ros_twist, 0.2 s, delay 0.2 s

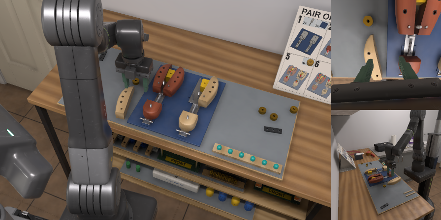R 481 43 98, 0 -1 -100, 1 -100 1, 56. Base. Camera -282 -285 993, 60 18 -78, 28 -96 0

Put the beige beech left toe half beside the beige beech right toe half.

twist: {linear: {x: -0.044, y: 0.050, z: -0.032}, angular: {x: -0.03, y: 0.00, z: 0.07}}
gripper: {position: 0.056}
cmd_vel: {linear: {x: 0.000, y: 0.000}, angular: {z: 0.00}}
